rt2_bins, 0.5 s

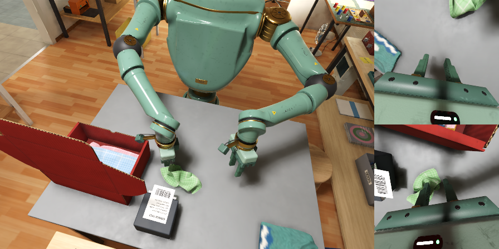R 581 -48 81, 0 -1 -100, -90 -44 0, 33. L 570 208 120, 21 3 -98, -87 -45 -20, 39. Base. Camera 943 77 784, -61 -10 -79, -23 97 6

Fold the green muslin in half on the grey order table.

0 136 130 122 129 129 94 179 128 128 128 128 128 128 165 128 128 128
